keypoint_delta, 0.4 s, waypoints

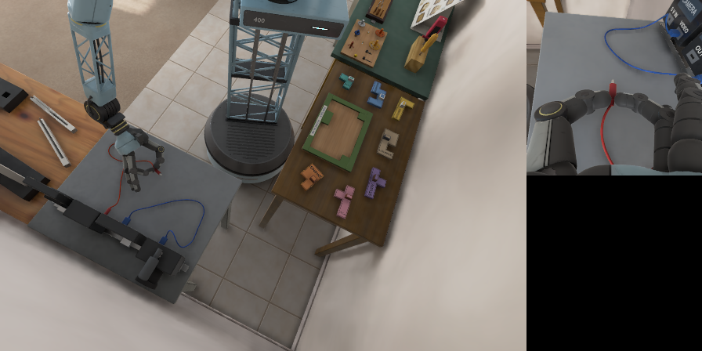R -277 1050 422, 56 61 -55, -61 -14 -78, 4, tips 0 -17 159, 30 100 175, 0 10 160, -30 94 177. Base. Camera 1113, 12 92 37, 99 -13 0

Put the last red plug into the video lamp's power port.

R457475521432498444427499464t500518488i500500500m500475483r500500500 B500500500
